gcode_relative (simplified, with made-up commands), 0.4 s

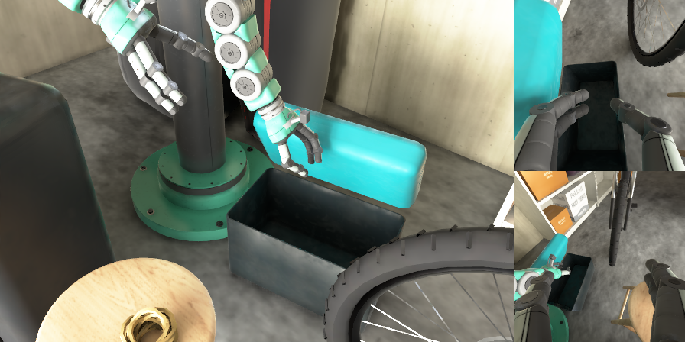R 484 -401 788, 66 40 -64, 49 -87 -4, 126, tips 0 -75 146, 12 74 147, -12 74 147. L 532 -118 471, 56 20 -80, 14 -98 -15, 30, tips 0 24 146, 12 -23 147, -12 -23 147. Camera 988 -799 1114, -52 57 -63, 74 67 0

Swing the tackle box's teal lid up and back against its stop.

T1 G91 G1 X0.1 Y0.2 Z0.0
T2 G91 G1 X-10.5 Y27.3 Z-59.8 A1.5 B-2.2 C2.4 S30.3
